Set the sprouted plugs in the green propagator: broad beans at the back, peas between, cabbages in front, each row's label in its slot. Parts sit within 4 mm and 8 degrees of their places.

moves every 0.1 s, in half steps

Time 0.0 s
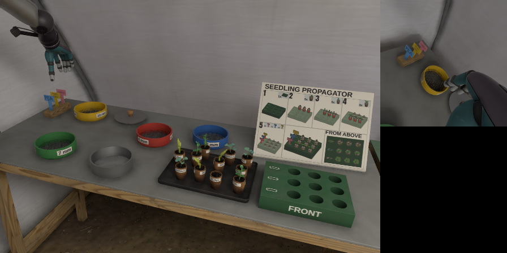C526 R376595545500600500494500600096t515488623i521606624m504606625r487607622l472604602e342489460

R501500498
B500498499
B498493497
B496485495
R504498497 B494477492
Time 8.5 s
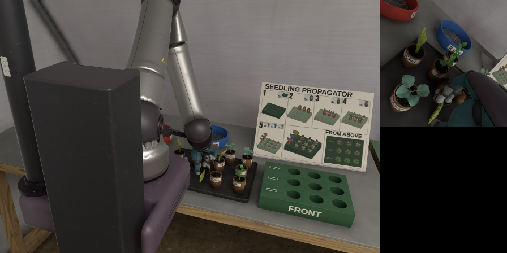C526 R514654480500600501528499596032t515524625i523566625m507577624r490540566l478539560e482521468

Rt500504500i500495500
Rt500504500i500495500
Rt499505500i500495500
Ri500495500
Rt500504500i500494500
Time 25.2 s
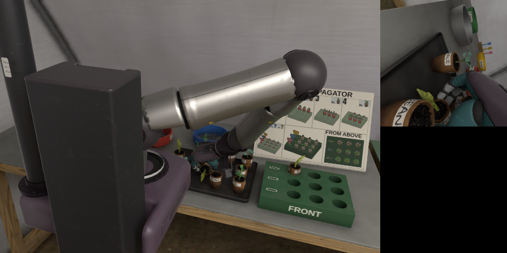C526 R519660489510585552402500519036t515520625i523572625m506571626r490540566l479539560e558547405

Rt502520495i499492498m500493497r500500497
Rt501518496l501500497
Rt501518496i499490498m500490497r500500497
Rr500500497l501501497
Rr500500497
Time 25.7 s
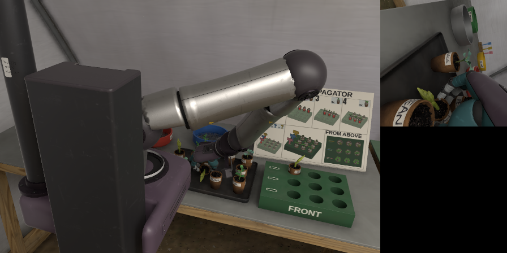C526 R519660489510585552402500519034t515522624i524571625m507571625r490540561l479540555e558547405

hold
R499496497t501520495i499490498r500500497l500500498
R499478497l500500498e498492487
R501454498t502520495i499489498m499490497r500501497l500500498e493476476
R513418498499506506500l500501498e485456453
R527390497497516514500m499489496
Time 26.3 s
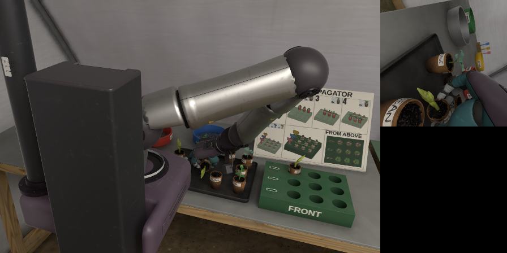C526 R519654489510585552402500519034t515522624i524571626m506571626r491541557l479540552e557544402

R555372491492528527500t502521494i499489497r499501499
R579368489487538536500
R601376487484546546500r499502499l500501499
R612386486483552552500
R617400486481556556500
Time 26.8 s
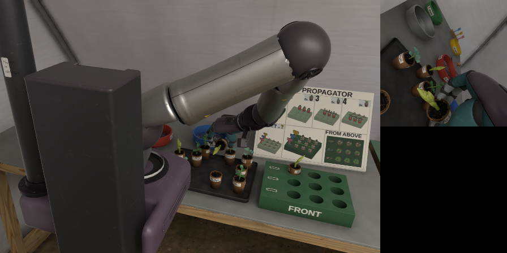C526 R533631486501590543412481543033t515522624i524571625m506570625r490543556l478542551e550531390

R617412486481558556500
R617424486481560556500
R615436485480560557500
R616444484480560557500
R616450484481558556500
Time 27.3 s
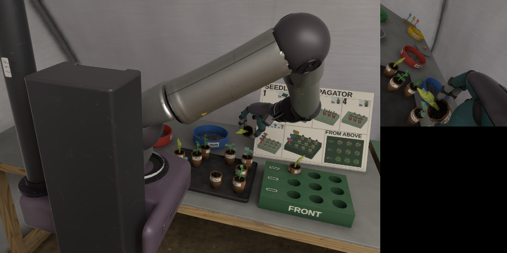C526 R555617483481592534447461575033t515522624i524571625m506570625r490543556l478542551e547528386

R616458484481558556500
R616464484481558556500
R617472482481560556500
R620478481481560556500
R623490479479560555500
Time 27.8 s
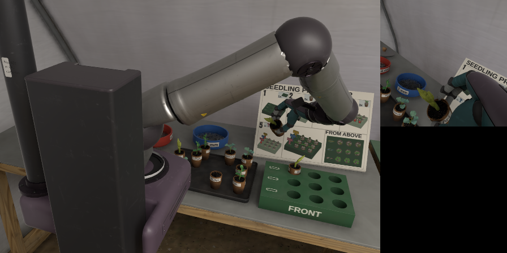C526 R577610480461585534495461592033t515522624i524571625m506570625r490543556l478542551e549530386

R625500480478558556500
R630520480478558556500
R630542480481558556500
R621576479482558554500
R606604481482554549500
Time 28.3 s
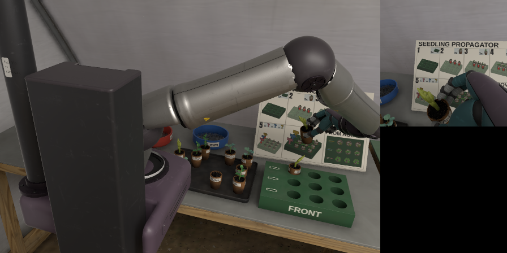C526 R601614476445572542542480589033t515522624i524571625m506570625r490543556l478542551e555540392

R577620485484546541500
R551622489487536532500
R526608494490526522500
R511586497495516513500
R504556497496510507500
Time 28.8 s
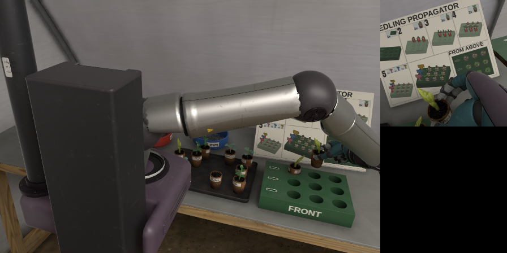C526 R612635475441563550564499577033t515522624i524571625m506570625r490543556l478542551e560556395

hold
hold
hold
hold
hold
R498508499
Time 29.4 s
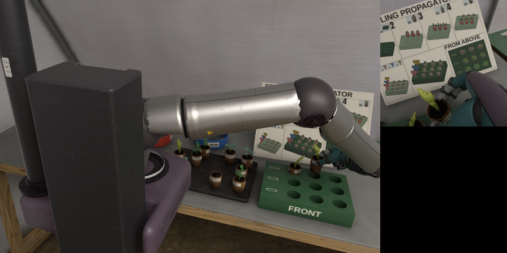C526 R612639475441563551566500576033t515522624i524571625m506570625r490543556l478542551e561558396

R498520499
R498532499
R498540499
R498542499
R498540499
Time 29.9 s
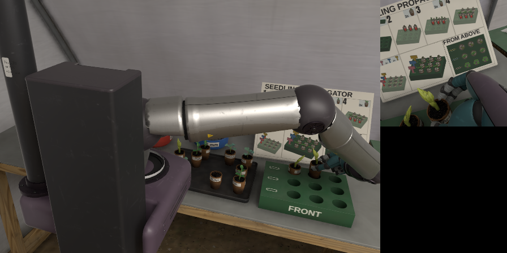C526 R612644475441563551565500576033t515522624i524571625m506570625r490543556l478542551e561563396

R498532499
R496524498
R498516499
Rt501516497i499491498m500492498
R498502499t500505499i499497499m500497499
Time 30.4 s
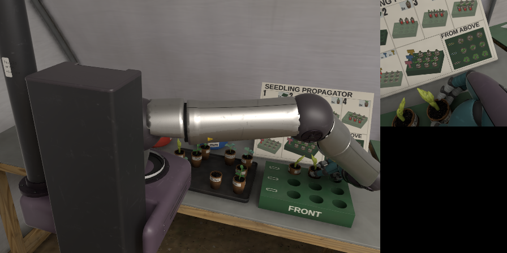C526 R612650475441563551566500576033t515522624i524571625m506570625r490543556l478542551e562567397

R496496498t500499500i500501500m500501500
Rt500497500i500504500m500503500
Rt500496500i500505500m500505500
R498496499t501492500i500509500m500510500r500498504l500498504
Rt500494500i500506500m500507500r500499504l500499503
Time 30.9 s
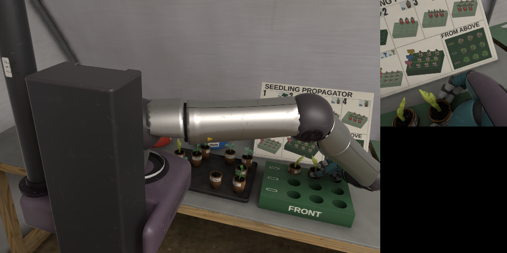C526 R612650475441563551566500576045t515516624i524577625m506576625r490542557l478541551e562567397

Rr500498507l501498506
Rl501499503
R498494499r500500504l500500502
R498474499r500500502l500500502
R496446498t500501500r500500502l501499502
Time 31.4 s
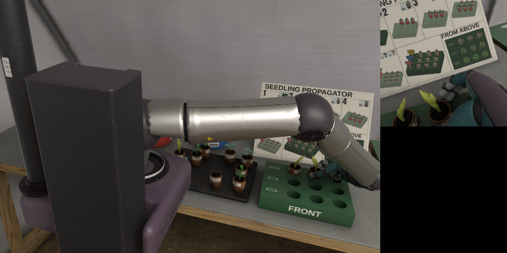C526 R612650475441563551566500576053t515513624i524580625m506580625r490541564l478540557e562566397

R488412500499500497500l501499503
R475386504496500495500r500500501
R445374513491500491500r500500501e460354490
R416374520489500487500e444336490
R383392527485502482500
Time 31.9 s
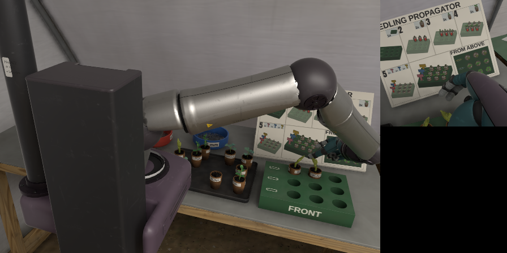C526 R607630477444567549566500575052t515513624i524580625m506580625r490540566l479539560e557545395

R362410532481502481500
R347432535478502477500
R338448537477502476500
R333464539473502474500
R330474539471502473500
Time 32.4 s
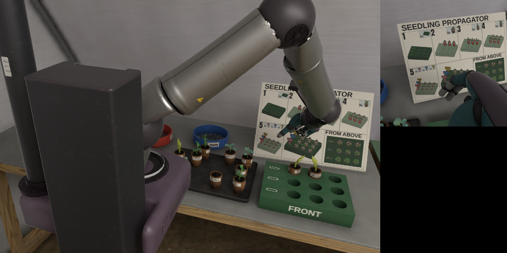C526 R583617483454579541567500574052t515513624i524580625m506580625r490540566l479539560e541517394

R328484540472502471500
R328492540471502470500
R329500538472504469500
R330506539471504470500
R330514539472504471500
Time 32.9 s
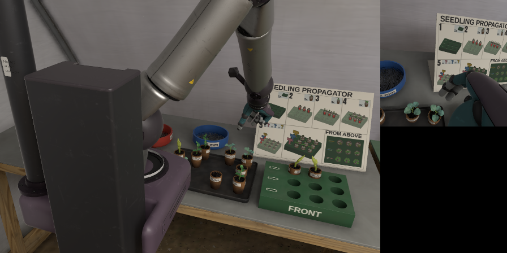C526 R548616492473593525569501572052t515513624i524580625m506580625r490540566l479539560e525503402

R333518539472502471500e417462598
R335524540474502472500e431480601
R337532536476502473500e449498606
R339542535478502477500e469516615
R345550534480502478500e482534625
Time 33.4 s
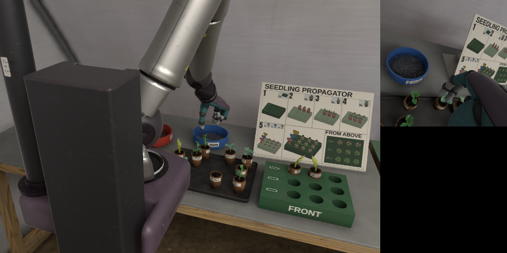C526 R518621499491599509571500570052t515513624i524580625m506580625r490540566l479539560e512499421

R361558529485502482500
R382562524487502486500
R415562517491500491500
R444556510494500494500
R472540505
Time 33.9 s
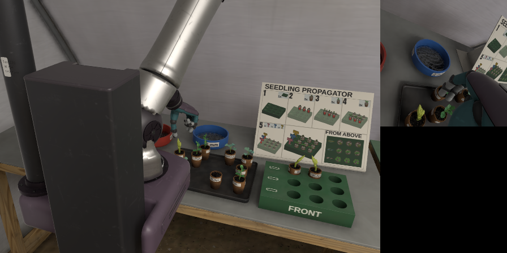C526 R497632504500600500572500570052t515513624i524580625m506580625r490540566l479539560e511509443

hold
R496508500
hold
hold
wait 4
R504498497
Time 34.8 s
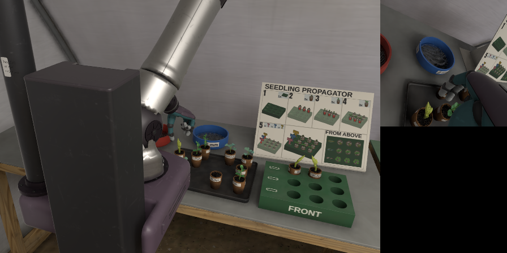C526 R495635505500600500572500570052t515513624i524580625m506580625r490540566l479539560e511511446

hold
hold
hold
hold
R501514498
R501532498
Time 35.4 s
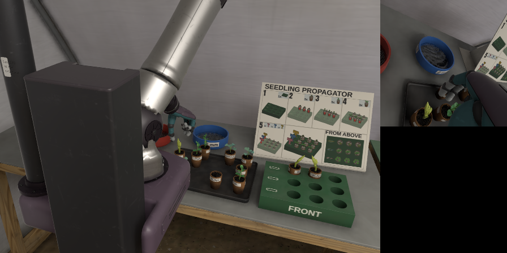C526 R495636505500600500572500570052t515513624i524580625m506580625r490540566l479539560e512511446

R501554498
R501568498
R499572497e523564554
R500570496
R499560497
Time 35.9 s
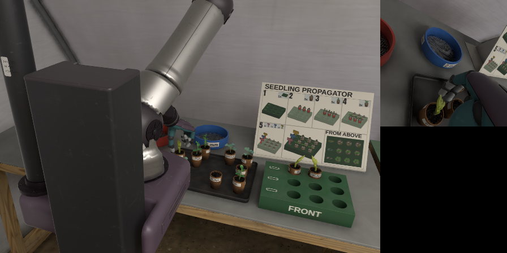C526 R495649505500600500572500570052t515513624i524580625m506580625r490540566l479539560e515521455

R501546498t500505500i500495500m500495500
R501532498
R499520497t500505500i500495500m500495500
R499510497t500504500i500495500m500495500
Rt500504500i500495500m500495500
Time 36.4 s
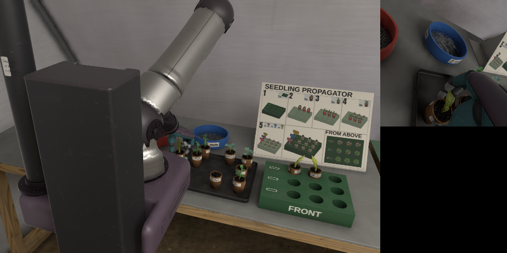C526 R495654505500600500572500570039t515519624i524573625m506573625r490540566l479539560e516527459

Rt500504500i500495500m500495500
Rt500501500i500495500m500495500
Rt500503499i500499499m500499499
Rt501510498i499497499m500497498r500500498l500501498
Rt501516497i499495499m500495498r500500497l501500497
Ri499494499l501500497
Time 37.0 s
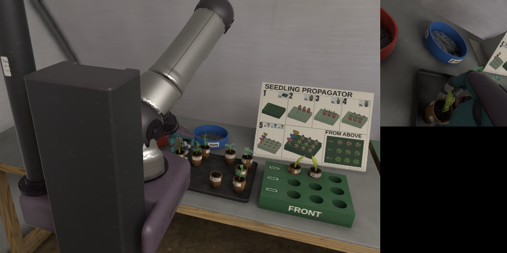C526 R495654505500600500572500570035t515521624i524571625m506571625r490540565l479539559e516527460

Rt501514497i499492498m500493498r500500497l501500497
Rm500492498r500500497
R501496498l500500498
R501478498i499493499m500493498r500500497l500500498
R501452498
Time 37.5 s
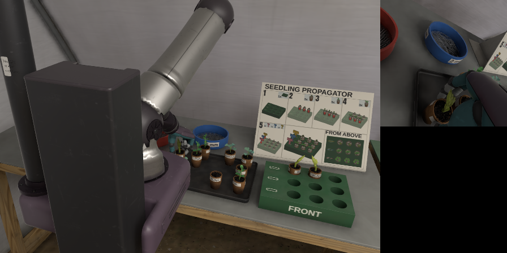C526 R495654505500600500572500570034t515522624i524570625m506570625r490540560l479539554e516527459

R501414498r500501497l500501498
R502382496e474404418
R517364493
R536360488r500501498l500501499
R571372479
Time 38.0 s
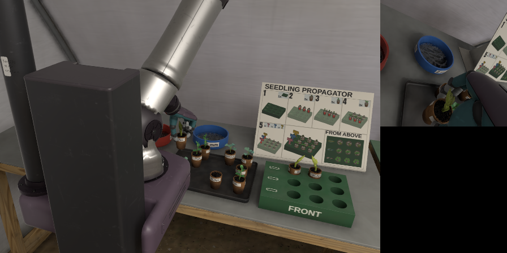C526 R497633504500600500572500570034t515522624i524570625m506570625r490541557l478540552e512509444

R604388473
R631410465r500501499l500501499
R649430461
R657448458e497472409
R663460457e509486425
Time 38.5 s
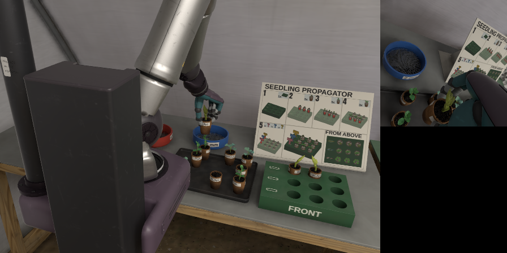C526 R518617499500600500572500570034t515522624i524570625m506570625r490542556l478542551e507497421

R665470456
R668476455
R670484456501498498500
R670488456
R671494454
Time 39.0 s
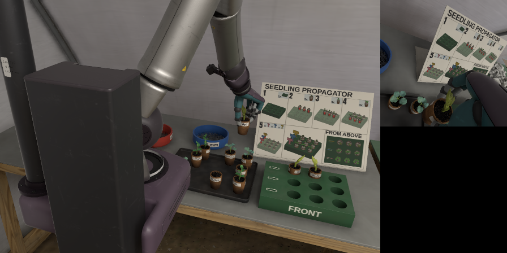C526 R549612491500600499571501570034t515522624i524570625m506570625r490542556l478542551e514498410

R669498453
R669502453
R669508453
R668514455
R666520454
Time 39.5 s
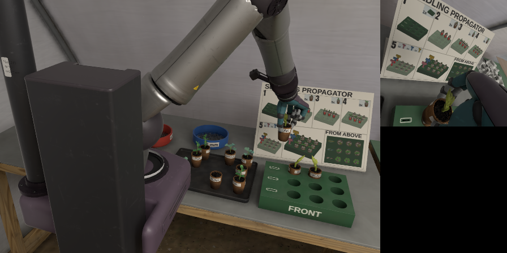C526 R585613482500600499571501570034t515522624i524570625m506570625r490542556l478542551e533510397

R664528455
R661538456e587616450
R654554456e581624465
R643572460e572626480
R617588466501500498500e563628484
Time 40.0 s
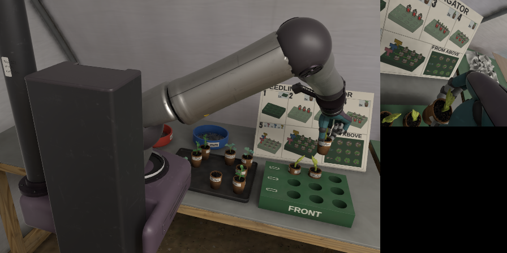C526 R615621474499600499571501570034t515522624i524570625m506570625r490542556l478542551e551533388

R586598476e553624490
R552592485e538596498
R527578492e523566504
R509550496e512534507
hold
